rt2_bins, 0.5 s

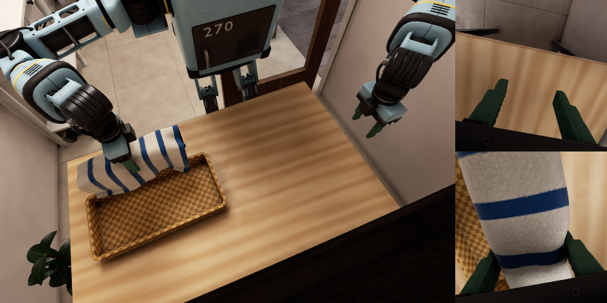R 380 -401 173, 0 0 -100, -100 -7 0, 70. L 498 251 141, 0 0 -100, 100 1 0, 58. Base. Camera 769 -212 736, -48 10 -87, 32 95 -7

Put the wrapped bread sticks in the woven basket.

0 128 128 128 128 128 128 100 128 128 128 128 128 128 120 128 128 128
